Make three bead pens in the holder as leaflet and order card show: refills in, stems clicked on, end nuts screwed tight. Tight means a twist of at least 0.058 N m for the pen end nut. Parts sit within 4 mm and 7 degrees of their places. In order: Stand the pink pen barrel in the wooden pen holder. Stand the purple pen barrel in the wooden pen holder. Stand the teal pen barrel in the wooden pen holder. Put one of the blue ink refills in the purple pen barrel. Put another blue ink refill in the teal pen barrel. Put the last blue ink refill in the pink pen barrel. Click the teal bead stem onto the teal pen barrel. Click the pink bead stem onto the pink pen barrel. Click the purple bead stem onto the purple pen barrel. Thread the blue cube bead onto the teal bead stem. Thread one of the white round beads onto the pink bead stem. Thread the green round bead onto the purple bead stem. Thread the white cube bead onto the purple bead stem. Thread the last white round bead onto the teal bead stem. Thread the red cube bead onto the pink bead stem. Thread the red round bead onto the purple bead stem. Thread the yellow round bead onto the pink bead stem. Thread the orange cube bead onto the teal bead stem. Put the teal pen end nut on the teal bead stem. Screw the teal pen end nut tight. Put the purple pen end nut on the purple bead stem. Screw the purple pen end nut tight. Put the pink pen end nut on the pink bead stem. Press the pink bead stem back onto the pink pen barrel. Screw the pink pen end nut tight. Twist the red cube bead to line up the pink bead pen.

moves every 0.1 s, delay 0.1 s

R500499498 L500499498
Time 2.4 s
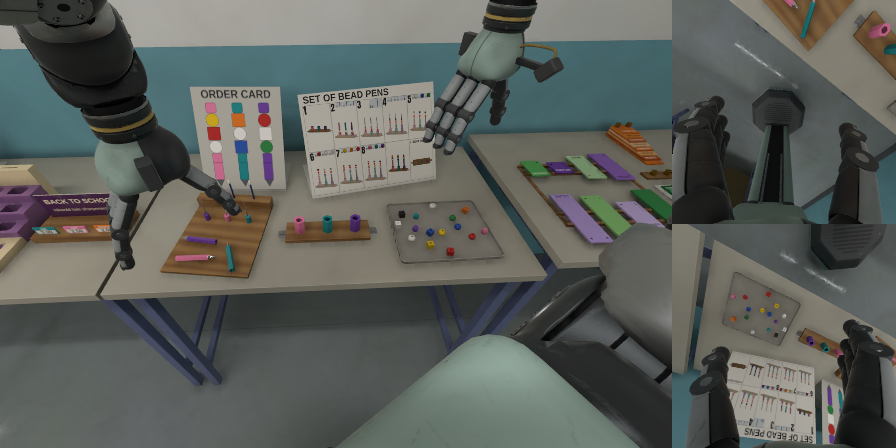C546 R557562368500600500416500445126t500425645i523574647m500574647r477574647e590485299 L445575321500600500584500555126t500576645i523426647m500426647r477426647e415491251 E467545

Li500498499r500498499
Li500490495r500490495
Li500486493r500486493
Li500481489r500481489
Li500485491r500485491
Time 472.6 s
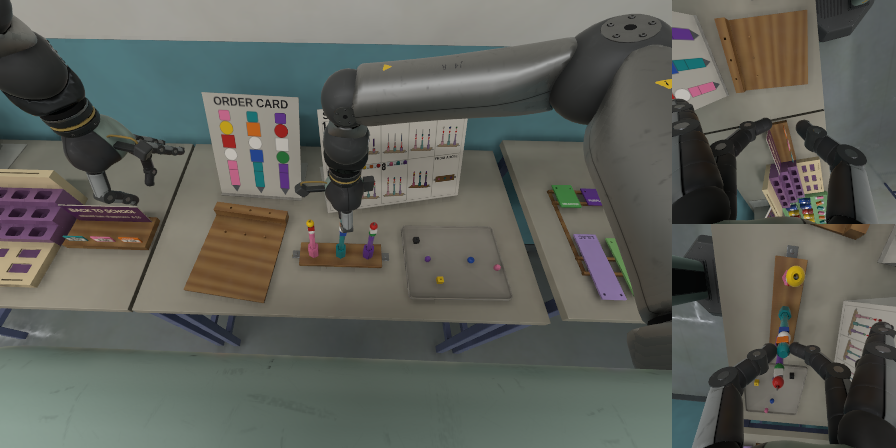C559 R503641338500600500480500598013t500483645i523596635m500514647r477591638e570543320 L409607332500600500467500406027t500523644i523400631m500478646r477398629e367524275 E502559

R500499499501475500500t500498500
R500499499500463501500t500497500m500503500
R500500499500452501500t500496500i500502498m500505500r500503498e494486499
R500499498500448501500t500498500i500504496r500507495
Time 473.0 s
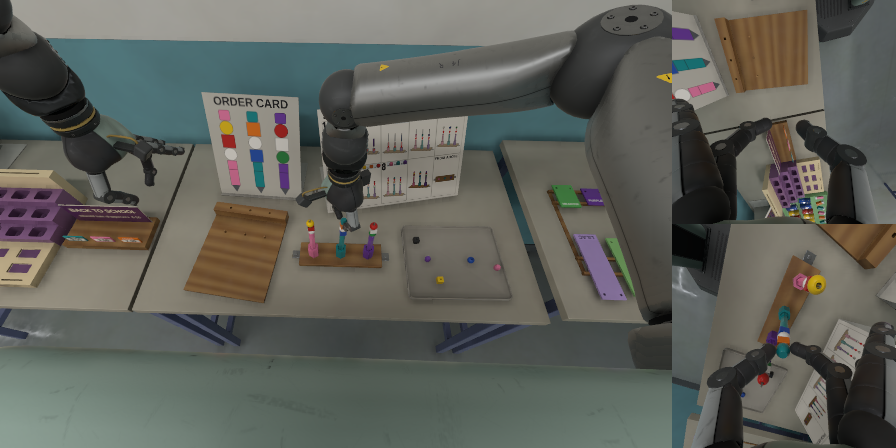C559 R502641338500600500452500588016t500481645i523596635m500515647r477591638e569541320 L409607332500600500467500406027t500523644i523400631m500478646r477398629e367524274 E502559

R500498498500446501500m500503500r500508495
R501498499500448501500i500507494r500507495
R501499499500448501500i500506495r500505496e492486499
R500500498500447501500i500506495
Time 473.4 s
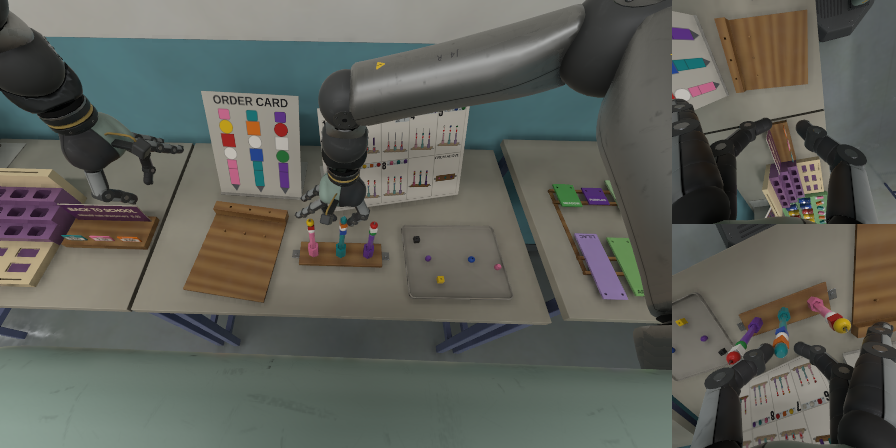C559 R502640338500600500402500519023t500479645i523596635m500519647r477600632e567534320 L409606332500600500467500406027t500523644i523400631m500478646r477398629e367524274 E502559

R500499498500448501500r500503497
R501499498500447501500r500503497e490485497
R501498499501446501500
R501499498501447501500r500504497
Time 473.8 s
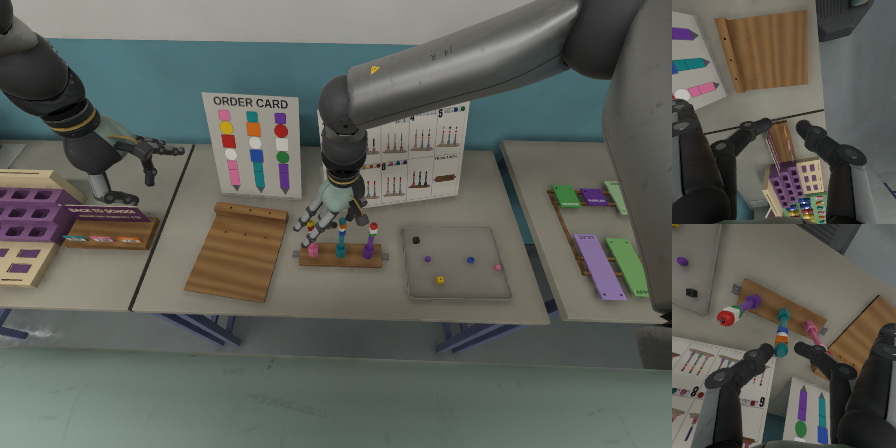C559 R502641337500600500418500443023t500479645i523602630m500520647r477600631e563528318 L409608332500600500467500406027t500523644i523400631m500478646r477398629e367524275 E502559

R501499499500448501500e489485496
R501499499500447501500r500502498
R501499499500447501500e495496499
R501499499500448501500
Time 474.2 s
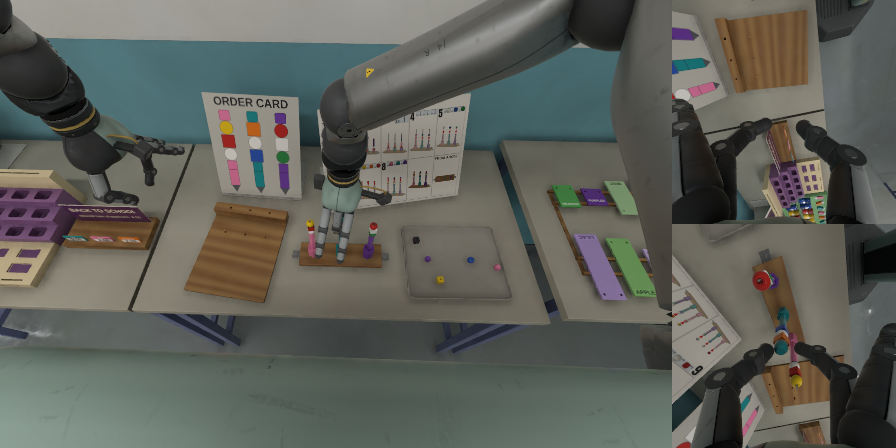C559 R502641337500600500485500401023t500479645i523602630m500520647r477603629e559521317 L409607332500600500467500406027t500523644i523400631m500478646r477398629e367524275 E502559

R502499499501447501500e499501500
R502499499501446501500e501503501
R502500499500447500500e499502501
R501499499500448501500e498503501
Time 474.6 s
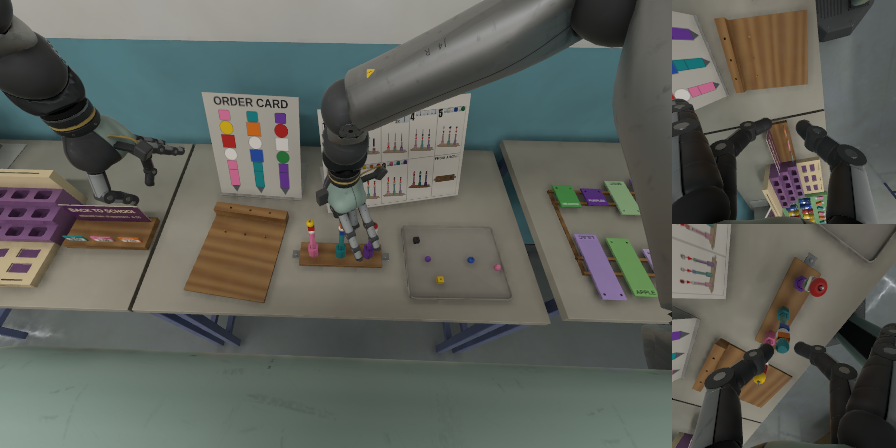C559 R503641337500600500561500421023t500479645i523602630m500520647r477603629e559521317 L409608332500600500467500406027t500523644i523400631m500478646r477398629e367524275 E502559

R500499499500447501500e499501500
R501499499501448501500e499501500
R501499499501447501500e499503501
R501499499500446501500e498500500
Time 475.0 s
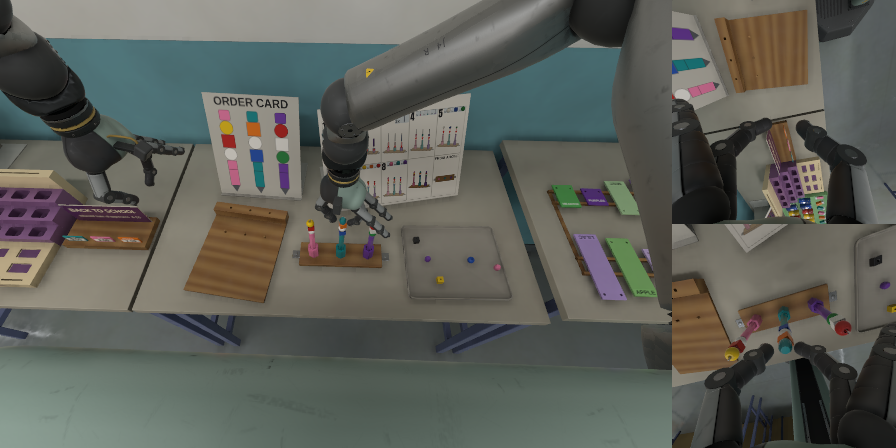C559 R503641337500600500599500488023t500479645i523602630m500520647r477603629e559521317 L409607332500600500467500406027t500523644i523400631m500478646r477398629e367524274 E502559

R501499500500448501500e499503501
R501499500501457500500
R501500499500467500500
R500499498500480500500
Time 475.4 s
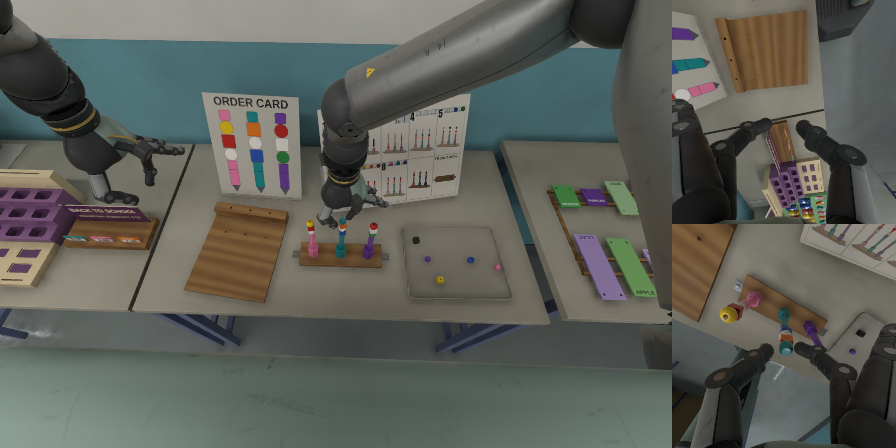C559 R503641338500600500585500553023t500479645i523602630m500520647r477603629e559521317 L409608332500600500467500406027t500523644i523400631m500478646r477398629e367524275 E502559

R501499499
hold
hold
R503499499t500502500m500498500e505506502
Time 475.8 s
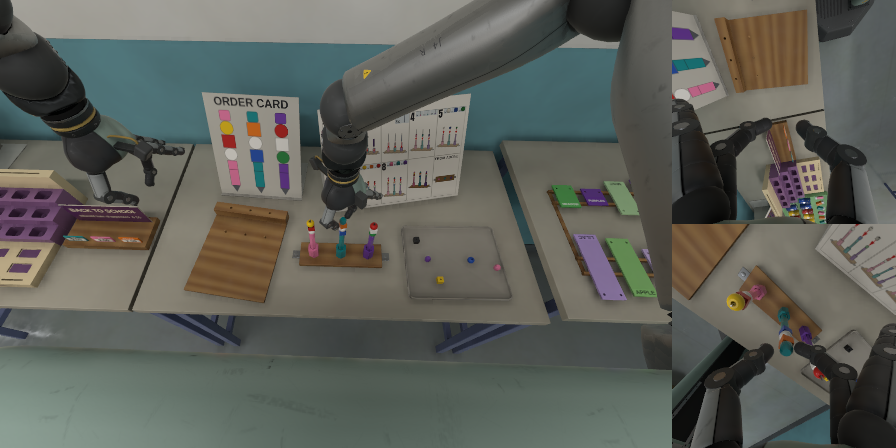C559 R503641338500600500569500572023t500479645i523602630m500520647r477603629e557520316 L409608332500600500467500406027t500523644i523400631m500478646r477398629e367524275 E502559

R504499500t500506500m500494500e507509503
Re504506502
Rt500506500m500494500
R501499499500504500500t500502499m500497499
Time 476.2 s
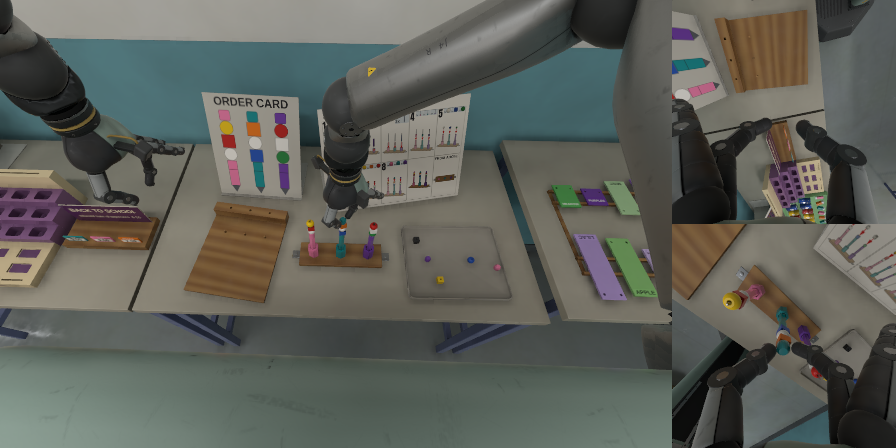C559 R503641338500600500570500572015t500483645i523602630m500515647r477603629e560522317 L409607332500600500467500406027t500523644i523400631m500478646r477398629e367524275 E502559

R501499498500509500500t500503499i500498501m500494498r500496503e505507502
R501499498500517500500i500496503r500494505
R502500499500525500500t500504499i500496504m500494498r500494505
R502500499500532500500i500494505r500495504
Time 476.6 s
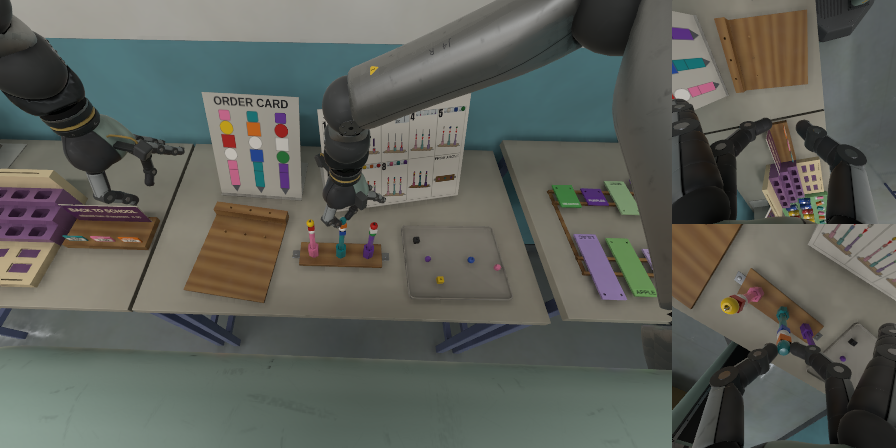C559 R503641338500600500576500565012t500484645i523600631m500514647r477600631e562524317 L409607332500600500467500406027t500523644i523400631m500478646r477398629e367524275 E502559

R501499498500537500500i500494505r500494504
R501499498500540499500i500496503
R501500499500541499500
R500500498500539500500
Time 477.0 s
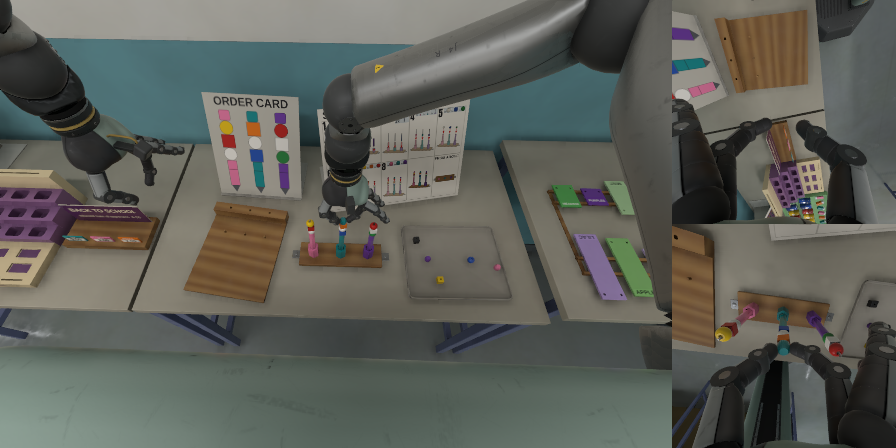C559 R503641338500600500599500511012t500484645i523594636m500514647r477593637e565528319 L409607332500600500467500406027t500523644i523400631m500478646r477398629e367524275 E502559

R501500498500539500500i500499501r500499501
R501500498500536499500
R500499498500531499500
R500499498500519500500i500502498
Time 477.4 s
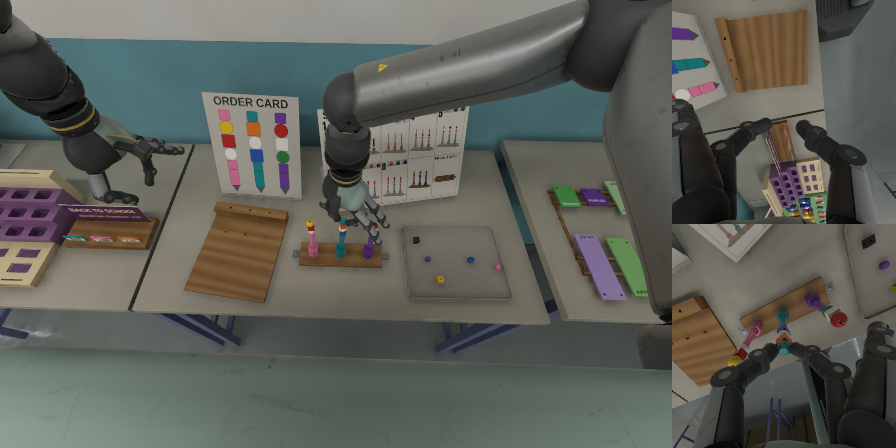C559 R503641338499600500592501461012t500484645i523593637m500514647r477592637e567534319 L409607332500600500467500406027t500523644i523400631m500478646r477398629e367524275 E502559

R501500499500506500500
hold
Ri500498501
hold
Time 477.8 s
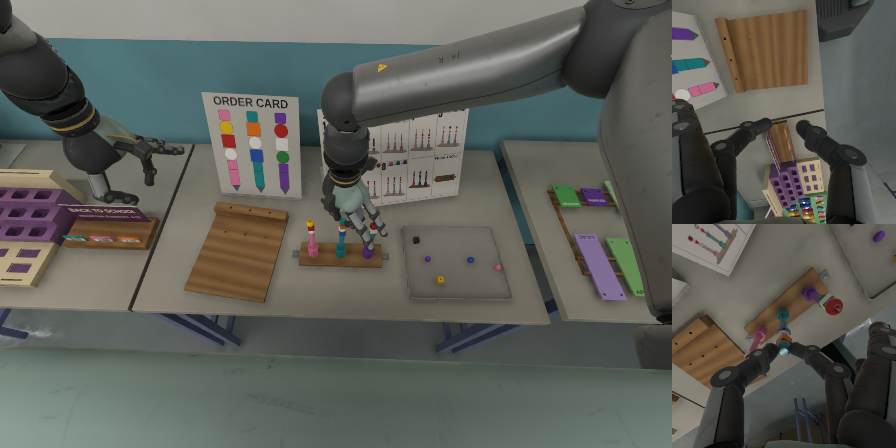C559 R503641338500600500580500440011t500484645i523594636m500514647r477591638e568535320 L409607332500600500467500406027t500523644i523400631m500478646r477398629e367524274 E502559

hold
Rt500502499m500497499
Rt500499500i500502499m500499500
Rm500501500
Rt500499500
Rt500499500m500501500
Rt500498500m500502500
R501499498t500495500m500505500r500501500
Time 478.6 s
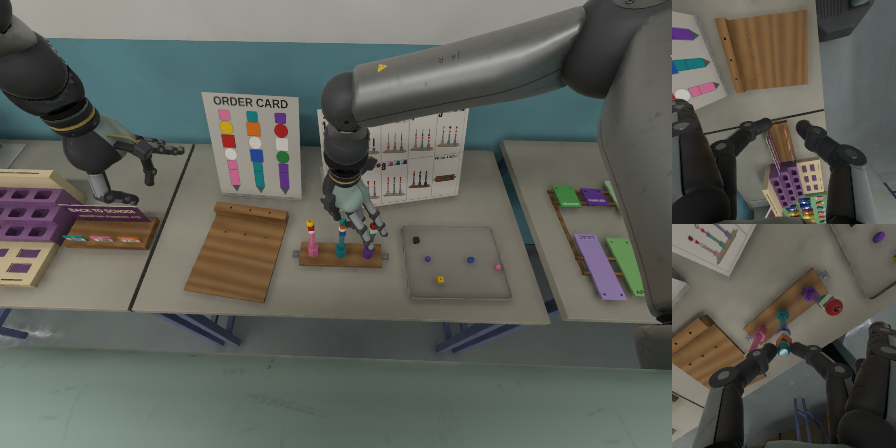C559 R503641338500600500581500441014t500483645i523594636m500515647r477591638e568535320 L409607332500600500467500406027t500523644i523400631m500478646r477398629e367524275 E502559

Ri500504497r500506496
Ri500506495r500508494
Ri500506495r500507494
Ri500505496r500506495
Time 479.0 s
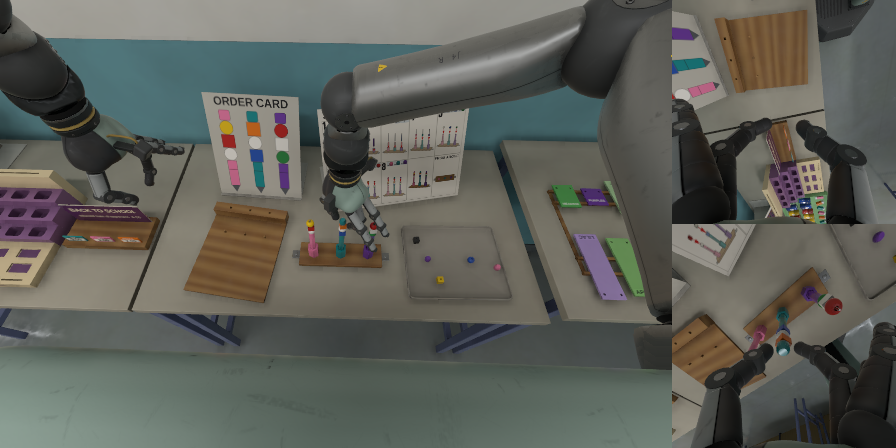C559 R503641337500600500581500441023t500478645i523598633m500520647r477597634e568535320 L409607332500600500467500406027t500523644i523400631m500478646r477398629e367524275 E502559

hold
R501500499500503500500
R501500498500507500500r500501499
R500500498500507500500e497499500
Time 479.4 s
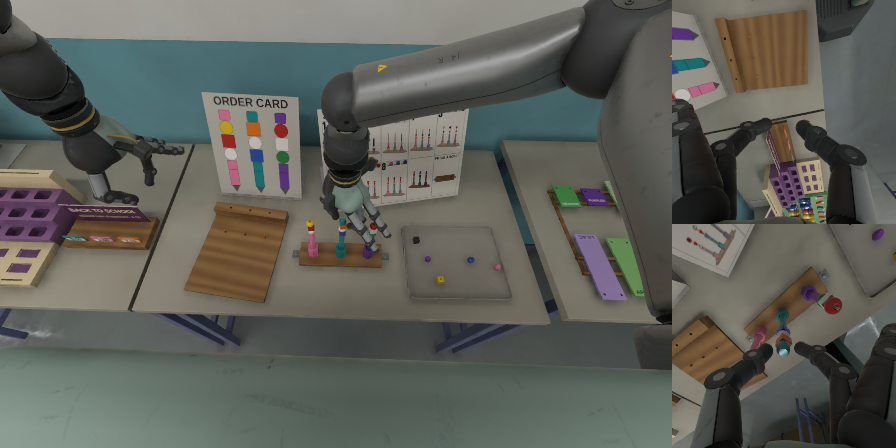C559 R503641337500600500579500439024t500478645i523602629m500520647r477602630e568535320 L409607332500600500467500406027t500523644i523400631m500478646r477398629e367524275 E502559

R501500499500504500500
hold
hold
Rt500503500m500497500
Rt500506500m500494500
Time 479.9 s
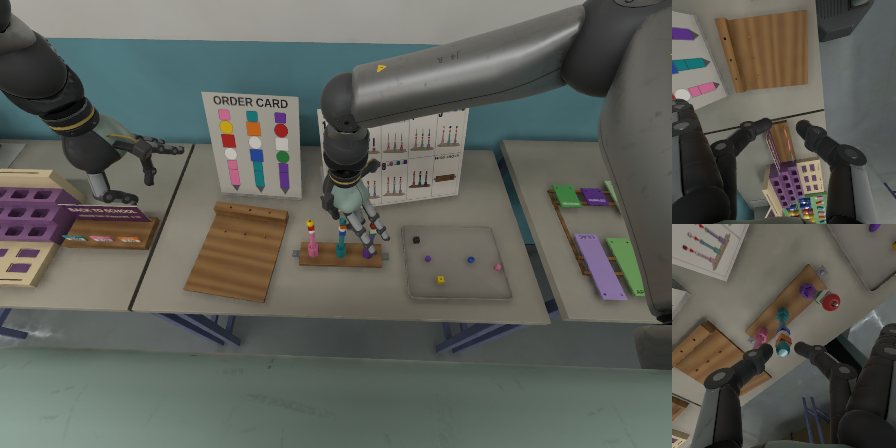C559 R503641337500600500575500434024t500478645i523602629m500520647r477603629e567535320 L409607332500600500467500406027t500523644i523400631m500478646r477398629e367524274 E502559

hold
Rt500506500m500494500
Rt500503499m500497499
Rt500504498i500498502m500494497r500497503
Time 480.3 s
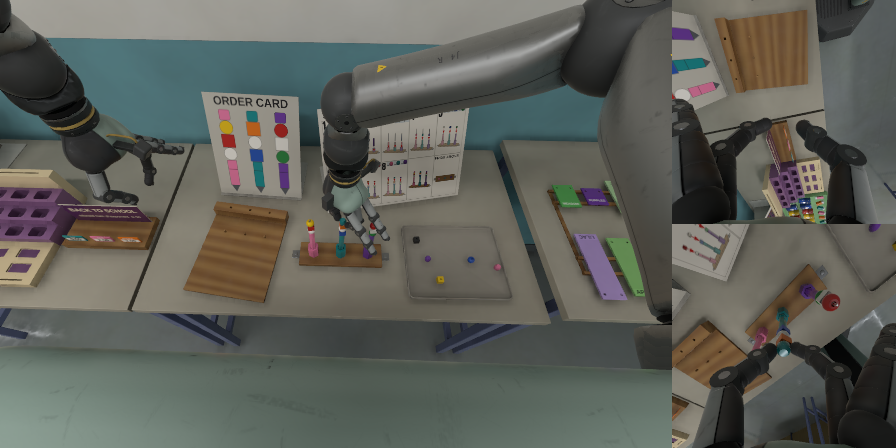C559 R503641337500600500575500434013t500483646i523602629m500514647r477603629e567535320 L409607332500600500467500406027t500523644i523400631m500478646r477398629e367524274 E502559

Ri500496503r500495504
Rt500504499i500496504m500494498r500495504
Ri500497503r500496503
Ri500495504r500495504
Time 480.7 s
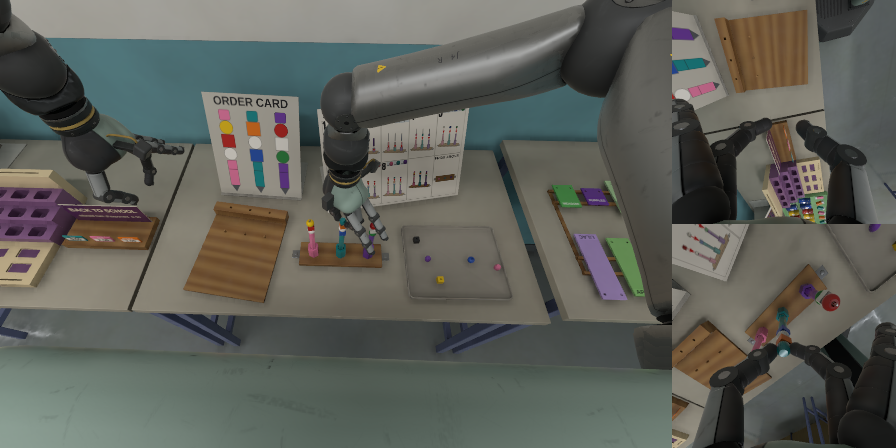C559 R503641337500600500575500434011t500484645i523599633m500513646r477598633e567535320 L409607332500600500467500406027t500523644i523400631m500478646r477398629e367524274 E502559

Ri500497502r500494504
hold
hold
Rt500507497i500504497m500489496
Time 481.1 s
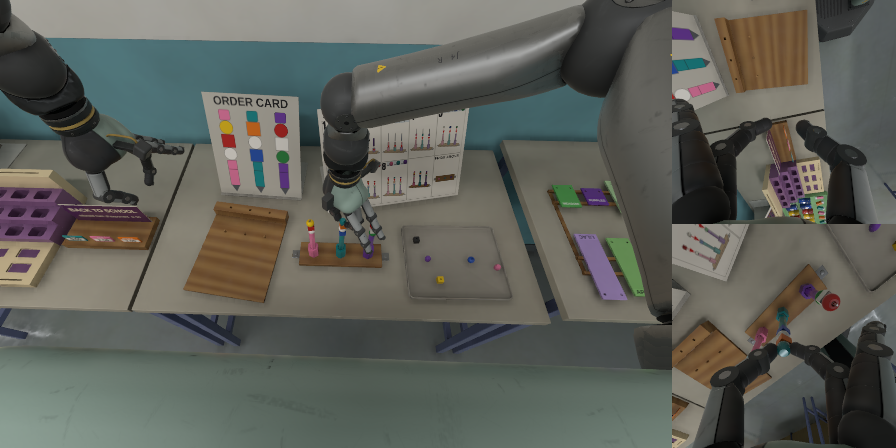C559 R503641337500600500575500434011t500484645i523591639m500513647r477591638e567535320 L409607332500600500467500406027t500523644i523400631m500478646r477398629e367524274 E502559

Rt500511495i500503498m500483493r500497502
R501499499500507500500t500514494i500501499m500480491r500494504
R501500499500519500500i500499501r500493504
R501500499500527500500t500513495i500497502r500493504
R502500499500529499500i500496503r500493504
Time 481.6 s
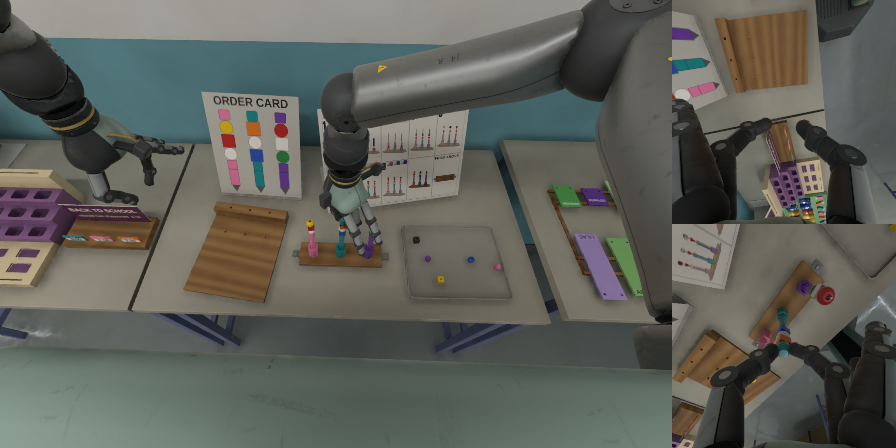C559 R503641337500600500562500421009t500485645i523592638m500512646r477585641e568536320 L409607332500600500467500406027t500523644i523400631m500478646r477398629e367524275 E502559

R502501499500530499500r500494503
R501501499501530500500
R501500499501529500500
R501500499500530499500e498501501
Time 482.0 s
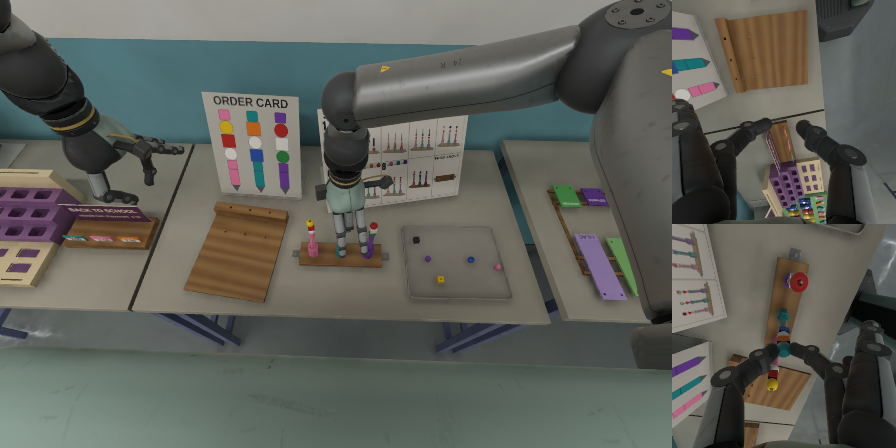C559 R503641338500600500521500402009t500485645i523588641m500512646r477579645e569540320 L409607332500600500467500406027t500523644i523400631m500478646r477398629e367524275 E502559

R501500499500523499500e493492500
R501500499500511500500
hold
hold
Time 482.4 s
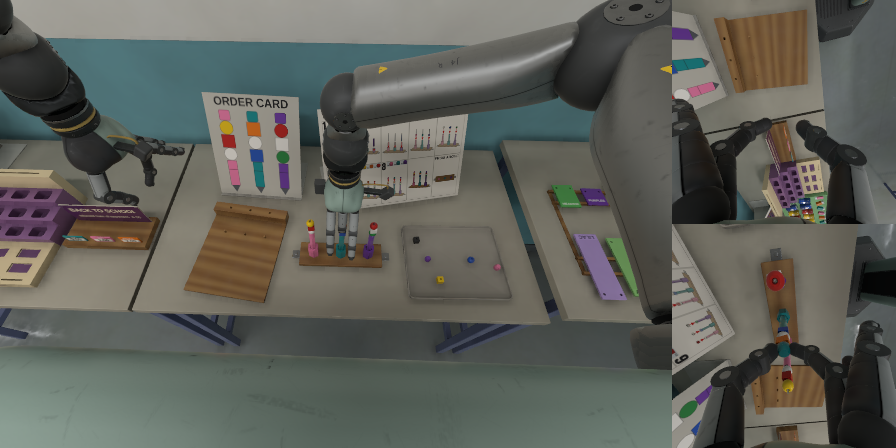C559 R503641338500600500494500400009t500485645i523588641m500512646r477579645e569539320 L409608332500600500467500406027t500523644i523400631m500478646r477398629e367524275 E502559

hold
R501500499
hold
hold
R500500498500504500500
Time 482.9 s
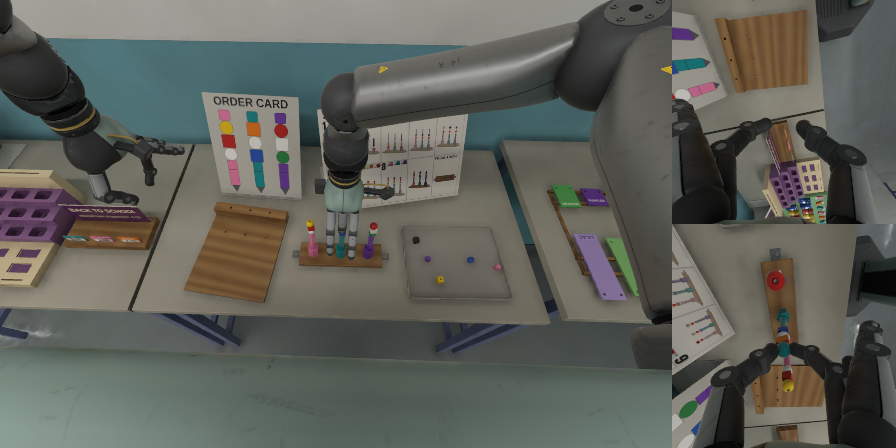C559 R503642338500600500494500400009t500485645i523588641m500512646r477579645e569539320 L409607332500600500467500406027t500523644i523400631m500478646r477398629e367524275 E502559

R500500498500508500500
R500500499500510500500
R501500499501511500500
R501500499501511500500
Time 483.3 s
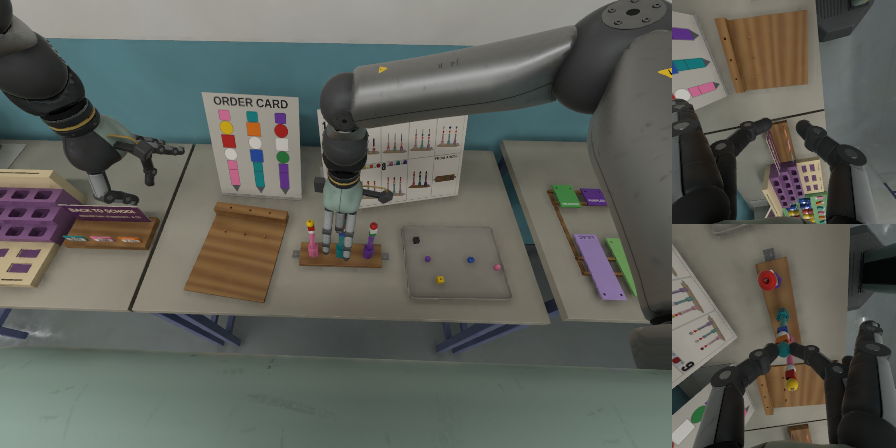C559 R502642337500600500482500402009t500485645i523588641m500512646r477579645e569540320 L409607332500600500467500406027t500523644i523400631m500478646r477398629e367524275 E502559

R501500499500510500500
R501500499500510500500
R501500499500511500500
R501500499500511500500e496496500
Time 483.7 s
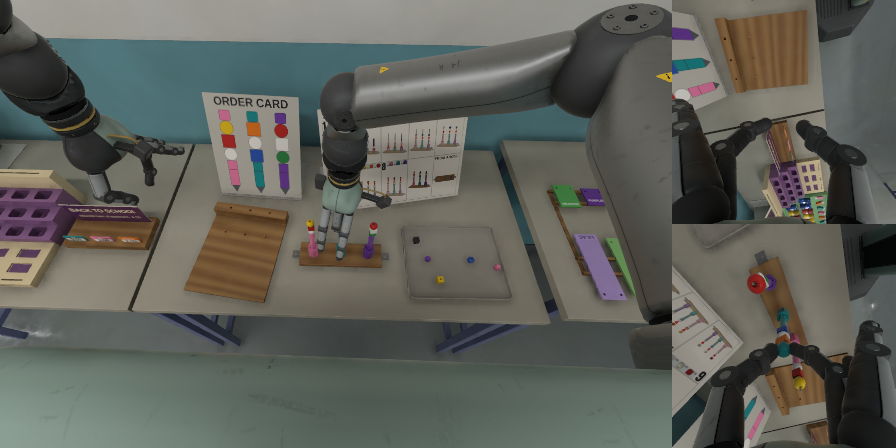C559 R502641337500600500469500405009t500485645i523588641m500512646r477579645e569541320 L409607332500600500467500406027t500523644i523400631m500478646r477398629e367524275 E502559

R501500499500510500500e495492500
R501500499500510499500
R501500499500510499500
R501499499500496501500
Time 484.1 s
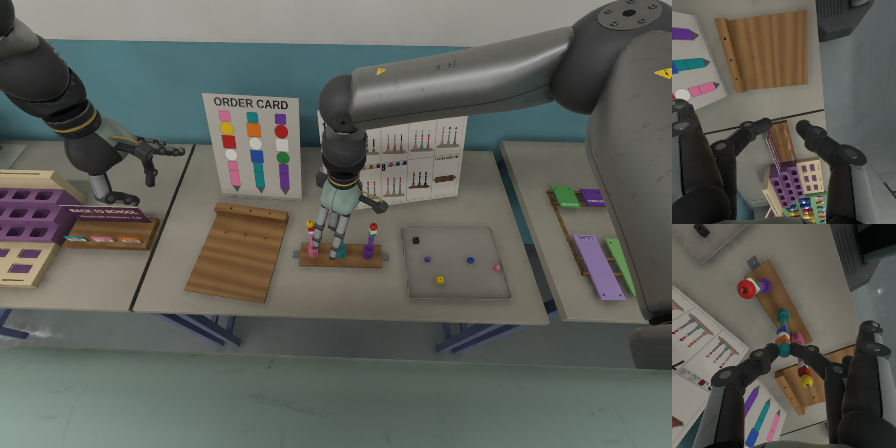C559 R502642337500600499453500412008t500486645i523588641m500512646r477579645e568540320 L409608332500600500467500406027t500523644i523400631m500478646r477398629e367524275 E502559

hold
hold
hold
hold
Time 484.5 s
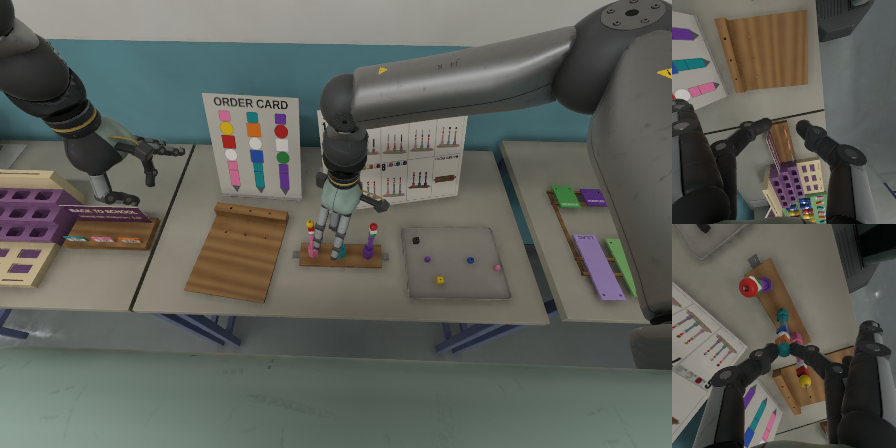C559 R502642337499600499458499409009t500486645i523588641m500512646r477579645e569540320 L409608332500600500467500406027t500523644i523400631m500478646r477398629e367524275 E502559

R501500498501504500500
R501501498500509500500
R501501498500511500500
R502501499500511499500
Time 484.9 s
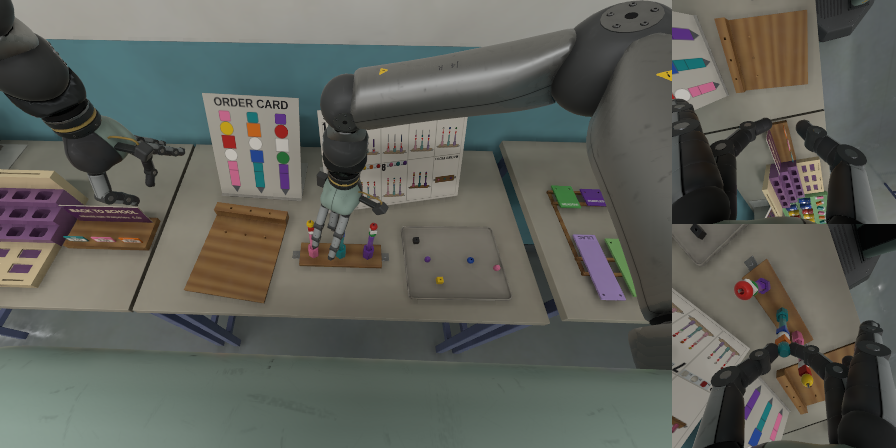C559 R502642337499600500452499412008t500486645i523588641m500512646r477579645e569541320 L409608332500600500467500406027t500523644i523400631m500478646r477398629e367524275 E502559

R502501499500510499500
R500499499500496501500
hold
hold
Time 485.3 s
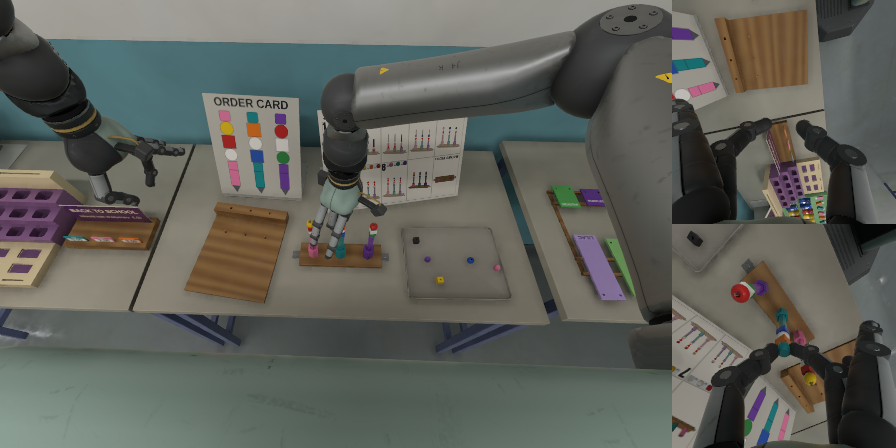C559 R502642337499600499448499414008t500486645i523588641m500512646r477579645e569542320 L409608332500600500467500406027t500523644i523400631m500478646r477398629e367524275 E502559

hold
hold
Rt500507497m500489496
Rt500501500m500499500
Rt500499500m500501500
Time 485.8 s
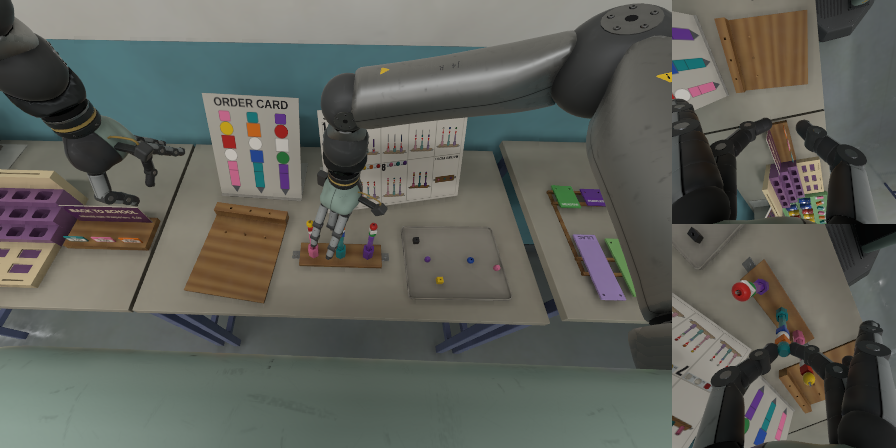C559 R502642337499600499448499414009t500486645i523588641m500512646r477579645e569541320 L409608332500600500467500406027t500523644i523400631m500478646r477398629e367524275 E502559

hold
Rt500499499m500500499
Rt500499500m500500499
Rt500496500m500504500
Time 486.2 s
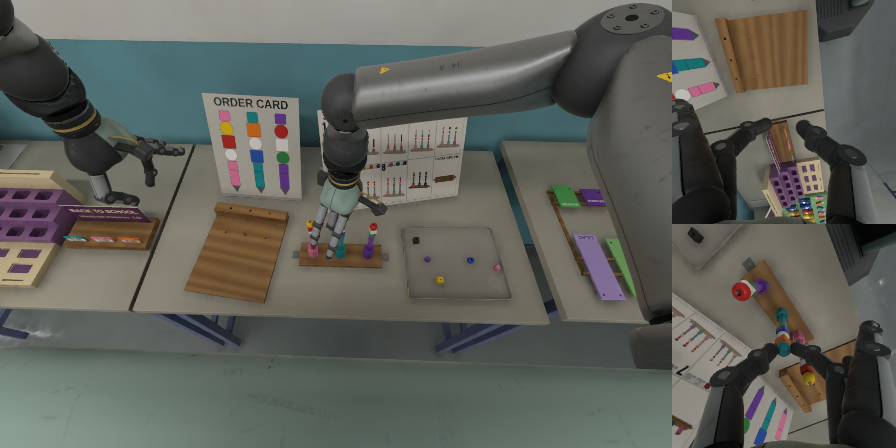C559 R502642337499600499448499414013t500484645i523588641m500514647r477579645e569541320 L409608332500600500467500406027t500523644i523400631m500478646r477398629e367524275 E502559

Rt500491500i500507495m500509500r500512494
Rt500489500i500506496r500514492
Rt500494500i500510492m500505500r500516490
Rt500498500i500508494r500512491
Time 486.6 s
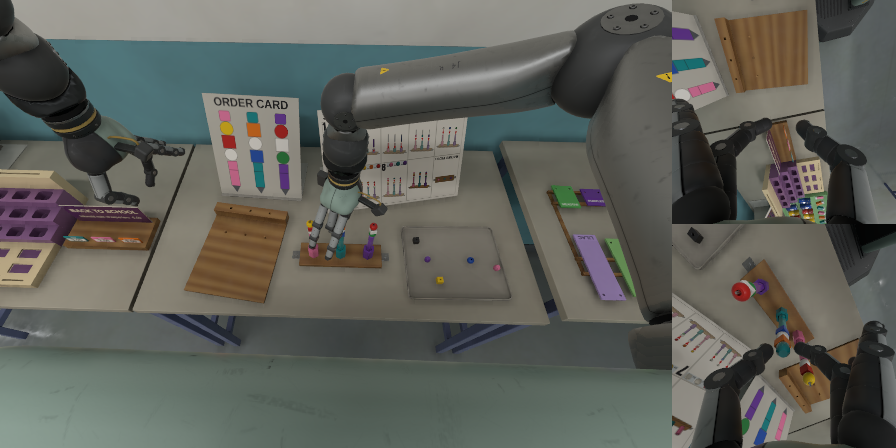C559 R502642337499600499448499414023t500478645i523591639m500520646r477585642e569541320 L409608332500600500467500406027t500523644i523400631m500478646r477398629e367524275 E502559

Rt500501500i500508493r500510492
R501496499
R501490499r500504497
R505482498501498500500
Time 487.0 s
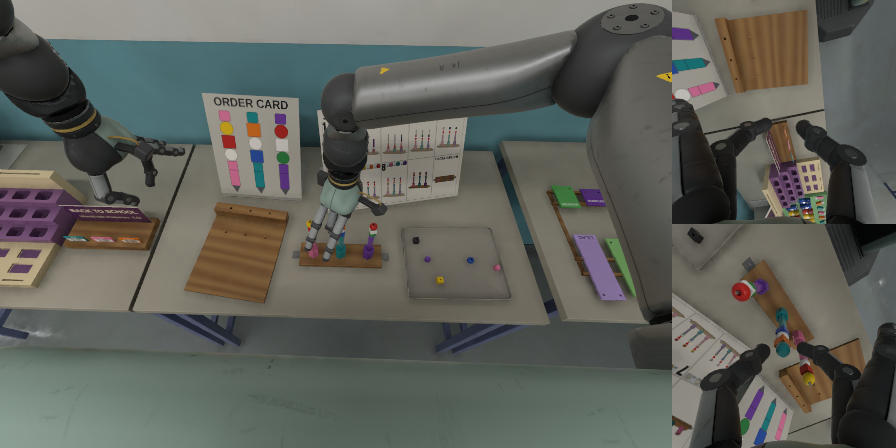C559 R502642337499600499448499414030t500475645i523600631m500523646r477600631e569541320 L409608332500600500467500406027t500523644i523400631m500478646r477398629e367524275 E502559

R514476498501494501500i500501499e512479496
R529479497501488502500e528477492
R546492494502480503500e547485487
R557506492503473504500
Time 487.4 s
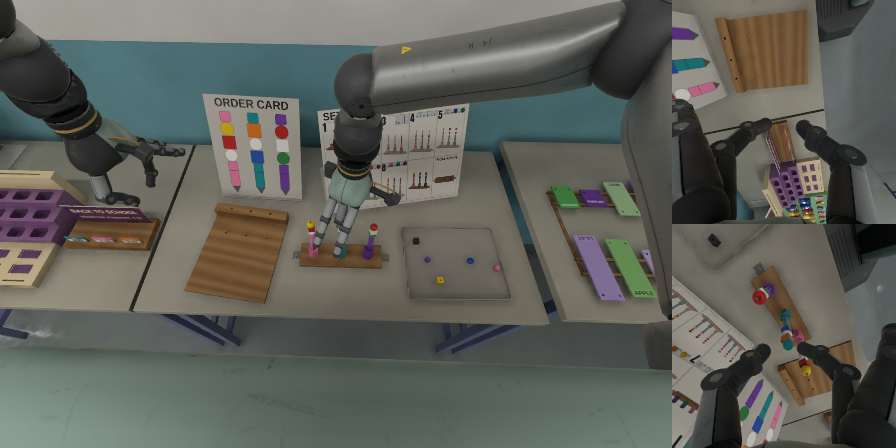C559 R508634337498600501457500410030t500475645i523602629m500523646r477603629e577534318 L410609332500600500467500406027t500523644i523400631m500478646r477398629e367524275 E502559

R560517492504469503500
R556526493503468502500
R550533494502468500500
R546538495502468498500
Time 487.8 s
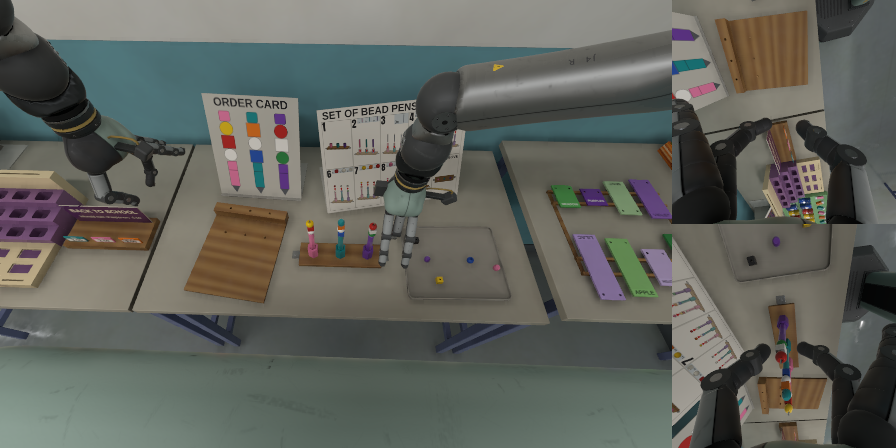C559 R532640335493600503500503400030t500475645i523602629m500523646r477603629e600534310 L409608332500600500467500406027t500523644i523400631m500478646r477398629e366524275 E502559

R544542497501469497500e521522490
R540542498500472496500e517529492
R536541499500476496500e511533494
R531537500500480497500e507529495
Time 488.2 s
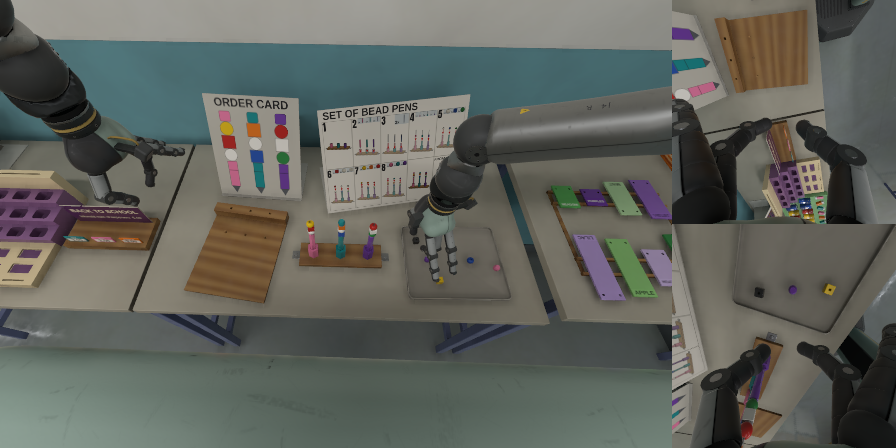C559 R549655334495600502540504408030t500475645i523602629m500523646r477603629e610544305 L409608332500600500467500406027t500523644i523400631m500478646r477398629e367524275 E502559

R524532500500483498500e503523497
R516527500500488498500e502522497
R508523499500492499500e498523499
R503516499
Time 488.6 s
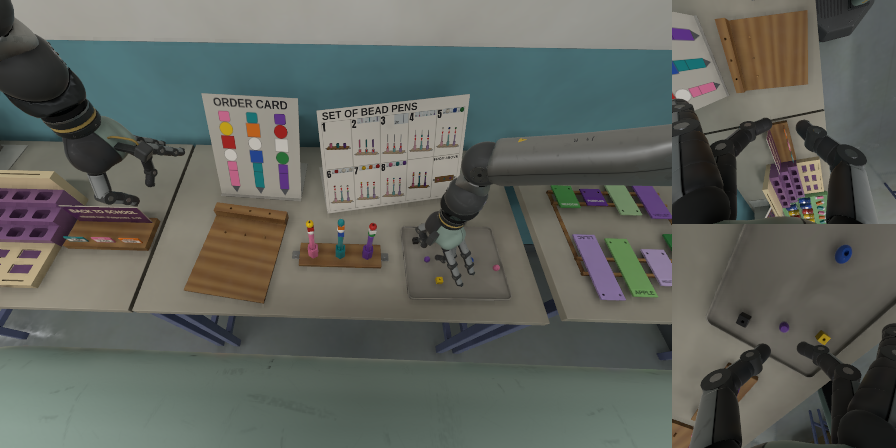C559 R561672335500600500565500424030t500475645i523602629m500523646r477603629e612555303 L409608332500600500467500406027t500523644i523400631m500478646r477398629e366524275 E502559

hold
R500501499
hold
R500499499500499500500
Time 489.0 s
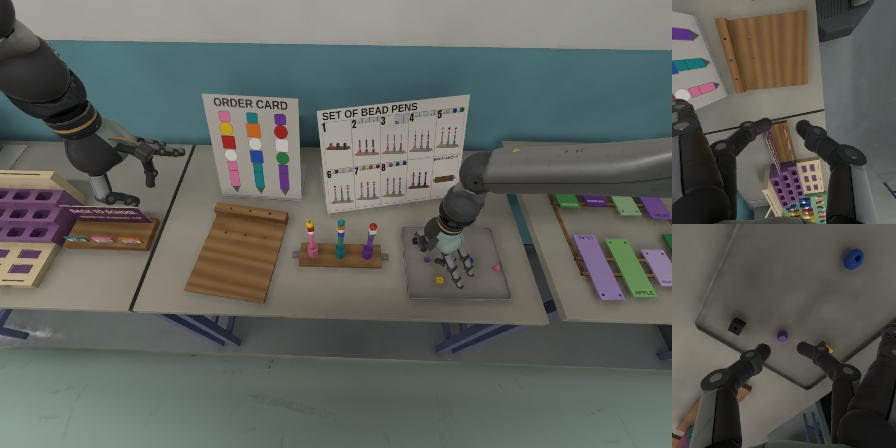C559 R562677335500600500568500427030t500475645i523602629m500523646r477603629e612559303 L409608332500600500467500406027t500523644i523400631m500478646r477398629e367524275 E502559

hold
hold
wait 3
R501501499
R501503499
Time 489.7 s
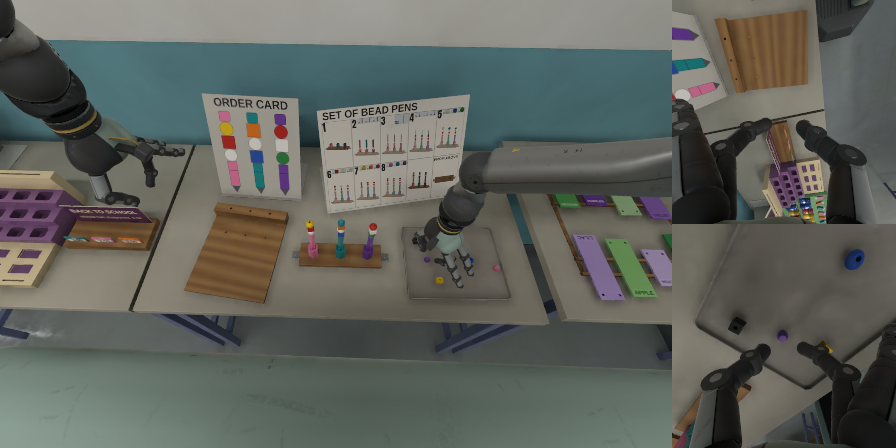C559 R562677335500600500569500427030t500475645i523602629m500523646r477603629e612559303 L409608332500600500467500406027t500523644i523400631m500478646r477398629e367524275 E502559

R501505499
R501505500
R501505500
R501505499
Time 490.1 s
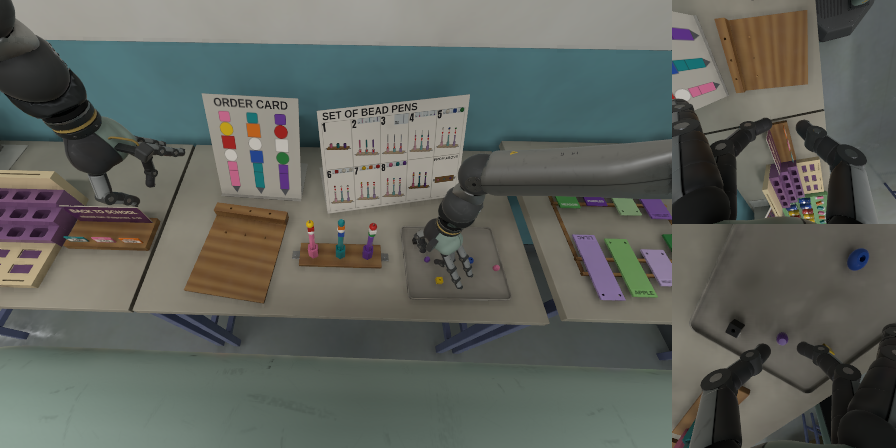C559 R562679335500600500569500427030t500475645i523602629m500523646r477603629e611560303 L409608332500600500467500406027t500523644i523400631m500478646r477398629e367524275 E502559

R501505499
R501505499
R501505499
R501505499
